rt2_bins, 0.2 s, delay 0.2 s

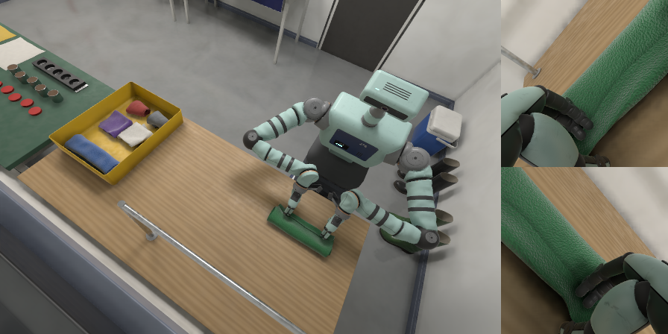R 455 -90 825, 8 0 -100, 100 -1 8, 29, tips 13 20 104, 18 63 105, 3 60 105. L 457 89 825, 8 0 -100, -100 1 -8, 31, tips 13 -19 105, 17 -63 106, 4 -60 105. Base. Camera 940 -118 1832, -48 -21 -85, -53 84 10

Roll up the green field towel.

0 120 128 127 128 132 128 155 128 128 128 128 128 129 128 128 128 120 128 126 127 132 128 153 128 128 128 128 130 128 128 128 128 128 128 128
